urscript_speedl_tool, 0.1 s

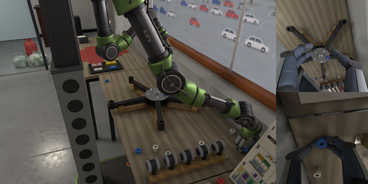R 474 722 691, 0 100 0, -95 0 -31, 20, tips 0 -21 145, 12 16 146, -12 17 146. L 130 448 1281, 0 100 0, 98 0 -21, 47, tips 0 32 146, 12 -31 146, -12 -32 146. Base. Camera 740, -2 50 86, 100 3 0

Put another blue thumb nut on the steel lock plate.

speedl(in_tool([0.000, 0.003, -0.020, 0.00, 0.00, 0.00]), a=5) # right
rq_move(244) # right
set_thumb([0.000, 0.013, -0.006]) # right
set_index([0.000, 0.000, 0.000]) # right
set_middle([0.000, -0.014, -0.011]) # right
speedl(in_tool([0.000, 0.000, 0.000, 0.00, 0.00, 0.00]), a=5) # left
rq_move(161) # left
set_thumb([0.000, 0.000, 0.000]) # left
set_index([0.000, 0.000, 0.000]) # left
set_middle([0.000, 0.000, 0.000]) # left
set_base([0.000, 0.000, 0.00])
